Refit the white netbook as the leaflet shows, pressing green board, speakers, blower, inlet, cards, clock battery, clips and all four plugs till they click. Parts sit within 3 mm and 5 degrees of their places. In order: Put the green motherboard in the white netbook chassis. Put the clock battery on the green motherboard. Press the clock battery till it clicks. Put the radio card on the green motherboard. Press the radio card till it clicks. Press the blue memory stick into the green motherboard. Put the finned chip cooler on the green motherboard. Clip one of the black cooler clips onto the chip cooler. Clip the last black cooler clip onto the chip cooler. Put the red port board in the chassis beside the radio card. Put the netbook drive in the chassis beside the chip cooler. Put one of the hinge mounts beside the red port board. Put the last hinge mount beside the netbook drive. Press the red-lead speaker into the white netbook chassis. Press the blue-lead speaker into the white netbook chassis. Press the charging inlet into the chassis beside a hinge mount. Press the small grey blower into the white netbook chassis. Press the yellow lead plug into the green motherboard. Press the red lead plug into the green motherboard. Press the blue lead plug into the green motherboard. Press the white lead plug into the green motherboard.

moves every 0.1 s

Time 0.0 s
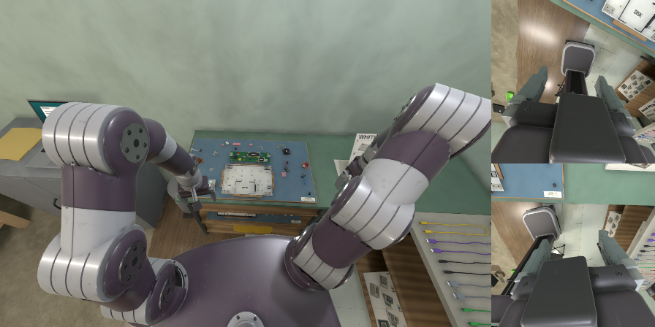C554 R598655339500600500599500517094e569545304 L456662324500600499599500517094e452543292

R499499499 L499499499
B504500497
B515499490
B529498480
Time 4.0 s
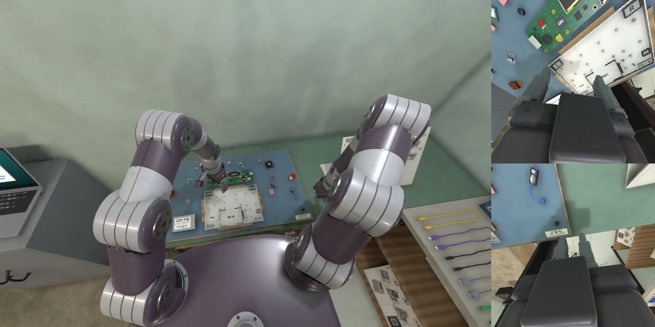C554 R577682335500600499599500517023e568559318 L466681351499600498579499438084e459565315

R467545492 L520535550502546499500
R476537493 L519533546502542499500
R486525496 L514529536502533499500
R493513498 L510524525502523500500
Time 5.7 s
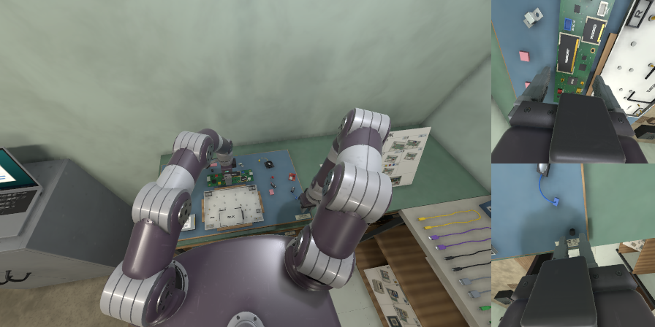C554 R566700332500600500599500517023e565574328 L475700374500600500517500401084e465592328

hold
R499499499
hold
L499499499
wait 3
L499502499
L498506499
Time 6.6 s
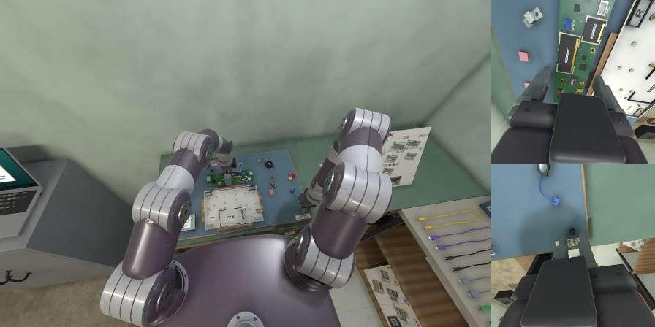C554 R566700332500600500599500517023e565574328 L475701374500600500517500401084e464592328

L498509499499500500500
L498510499
L499508499
L499505499
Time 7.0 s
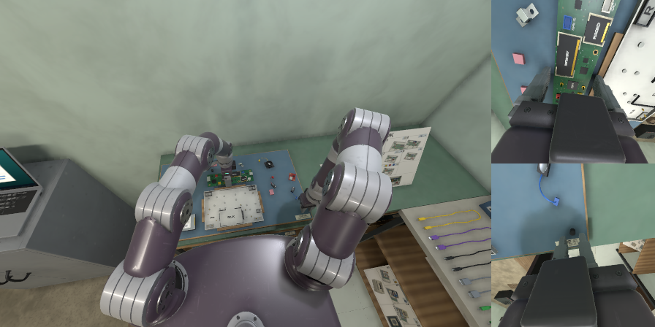C554 R566700332500600500599500517023e565574328 L475705374500600499517499401084e464596329

L499503498
hold
hold
L500499499500500500474
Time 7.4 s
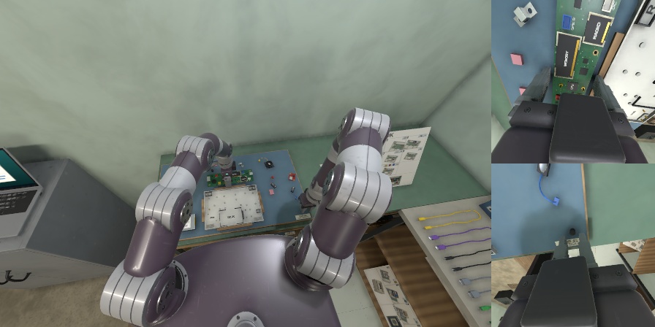C554 R566700332500600500599500517023e565574328 L475706374500600499517499401081e464597329

R499499499
hold
L499499499
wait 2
L499494499
L499489498
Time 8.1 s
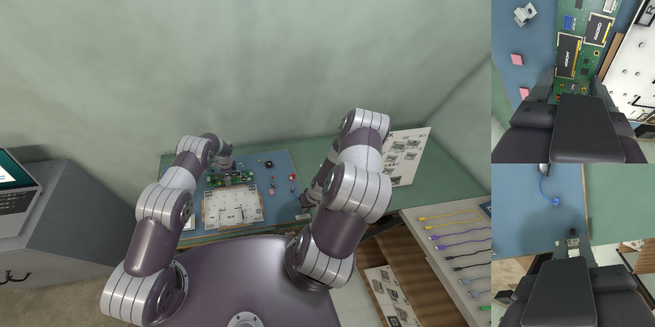C554 R566700332500600500599500517023e565574328 L475705374500600499517499401071e464596329

L500481494
L501476488
L502481474
L503489460
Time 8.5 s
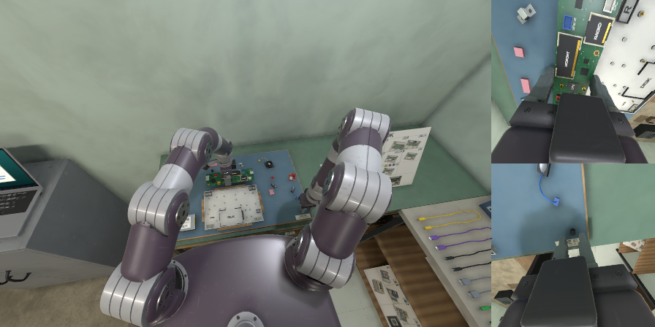C554 R566700332500600500599500517023e565574328 L475697369500600499517499401071e465586326

L505496448
L505501444
L504507452
L503511466
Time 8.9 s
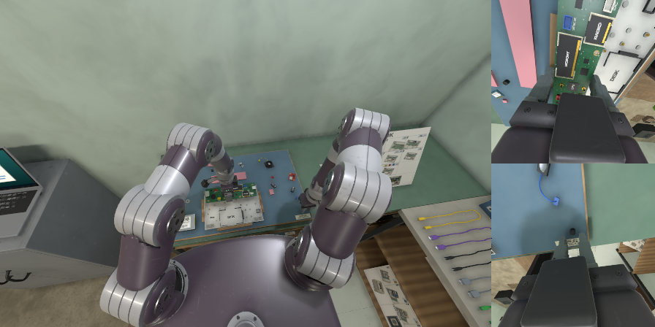C554 R566700332500600500599500517023e565574329 L478698348499600500517500401071e469578319

L501511482
L500507493
L499503497
L499501498
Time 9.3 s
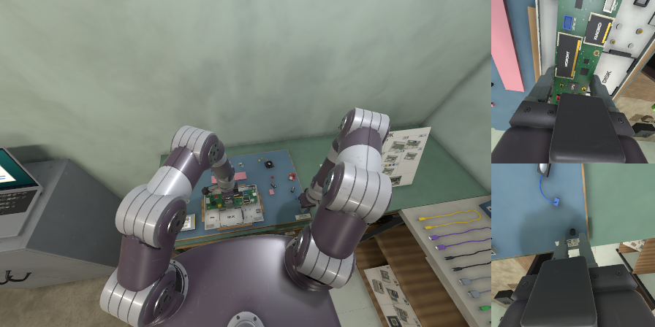C554 R566700332500600500599500517023e565574328 L478702343499600499517499401071e470579319

hold
hold
hold
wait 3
L499499499501500500500
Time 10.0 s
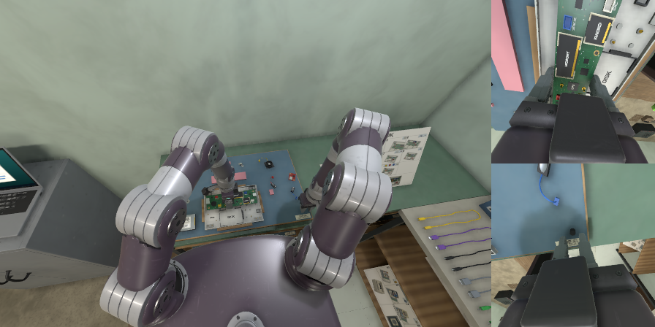C554 R566700332500600500599500517023e565574328 L478702343499600499517499401071e470580319

L499501500
L499504499
L499505499
L499505499
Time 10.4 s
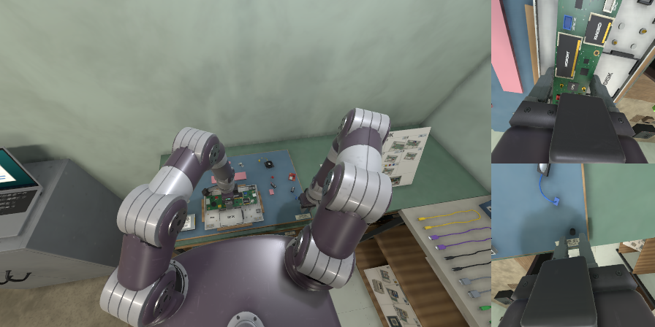C554 R566700332500600500599500517023e565574328 L478704343499600499517500401071e470581320

L499504499
L499502499
hold
L500500499
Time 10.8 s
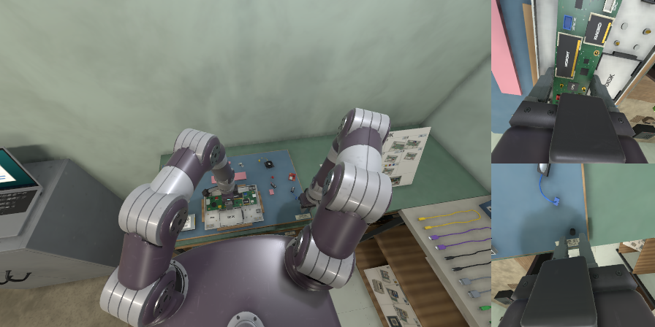C554 R566700332500600500599500517023e565574328 L478705343499600499517500401071e470582320

hold
hold
hold
L499500499
L499501499
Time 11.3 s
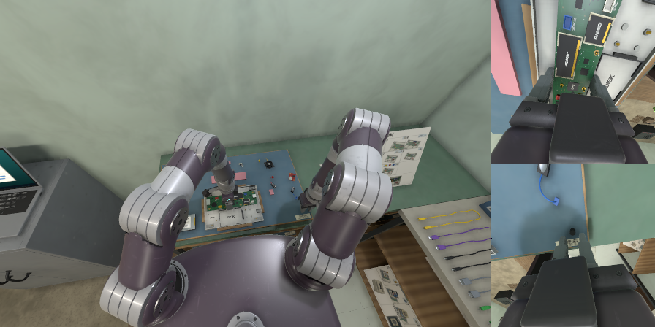C554 R566700332500600500599500517023e565574328 L478706343499600499517500401071e470583320

L499504499
L499506499
L499507499
L499508499
